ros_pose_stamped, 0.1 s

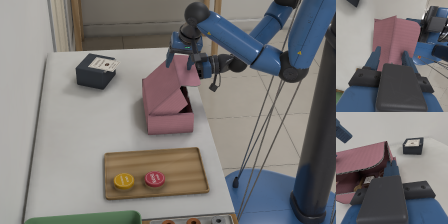R 441 -103 118, 100 -1 -9, -1 -100 -1, 2. L 444 -8 198, 18 -33 -93, -98 0 -19, 61. Base. Camera 665 1464 1072, -10 -81 -58, -99 12 2
right_pose: {position: {x: 0.4408, y: -0.1033, z: 0.1178}, orientation: {x: 0.740, y: -0.007, z: 0.673, w: 0.001}}
right_gripper: {position: 0.0019}
left_pose: {position: {x: 0.4435, y: -0.0077, z: 0.1983}, orientation: {x: 0.683, y: -0.705, z: 0.181, w: 0.051}}
left_gripper: {position: 0.0611}
base: {forward: 0.0000, left: 0.0000, turn_left: 0.000}

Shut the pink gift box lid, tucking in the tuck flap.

right_pose: {position: {x: 0.4419, y: -0.1035, z: 0.1187}, orientation: {x: 0.743, y: -0.009, z: 0.670, w: 0.002}}
right_gripper: {position: 0.0000}
left_pose: {position: {x: 0.4462, y: -0.0067, z: 0.1802}, orientation: {x: 0.695, y: -0.700, z: 0.129, w: 0.104}}
left_gripper: {position: 0.0618}
base: {forward: -0.0001, left: 0.0000, turn_left: 0.000}
